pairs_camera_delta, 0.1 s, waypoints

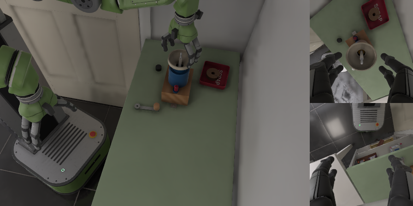R -299 60 772, 1 54 84, 53 -71 45, 126, tips 18 -74 147, 18 74 147, -18 74 147, -18 -74 147. L 90 -174 937, 1 54 84, 71 59 -39, 93, tips 18 54 147, 18 -55 146, -18 -55 146, -18 55 147. Base. Camera 918, 0 -54 -84

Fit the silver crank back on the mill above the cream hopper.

R: position x=+0 y=+0 z=+0 rotation rx=+0.0 ry=+0.1 rz=+0.0 | L: position x=-28 y=+29 z=-26 rotation rx=+0.2 ry=-6.9 rz=-10.6 grip=-25 thumb thumb_x=+0 thumb_y=-12 thumb_z=-1 index index_x=+0 index_y=+15 index_z=+0 middle middle_x=+0 middle_y=+15 middle_z=+0 ring ring_x=+0 ring_y=-13 ring_z=-1 | base forward=+1 left=+0 turn_left=-0.1
